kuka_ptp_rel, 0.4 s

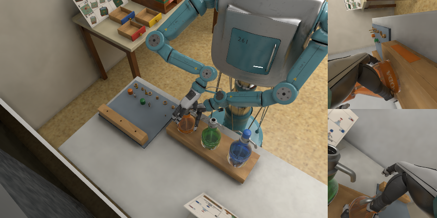R joints 58 36 -93 120 7 -101 108, 427 -164 955, 19 -8 -98, 90 -39 20, 96, tips 16 -8 123, 24 103 125, 7 106 125. L joints 38 -4 -97 63 -36 -28 20, 392 -179 822, 81 -13 -57, 16 99 0, 89, tips 15 7 125, 21 -98 126, 4 -97 126. Torso joints 422. Base. Camera 970 132 1896, -46 -35 -82, -50 86 -9

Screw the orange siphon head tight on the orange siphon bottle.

R: PTP_REL {A1 0.20, A2 4.10, A3 -1.63, A4 3.30, A5 -0.12, A6 7.90, A7 -4.43}
R: GRIP(76.8)
R: SET_thumb({thumb_x -0.4, thumb_y -3.2, thumb_z -1.2})
R: SET_index({index_x -0.2, index_y -13.1, index_z -0.2})
R: SET_middle({middle_x 0.0, middle_y -16.7, middle_z 0.0})
L: GRIP(74.5)
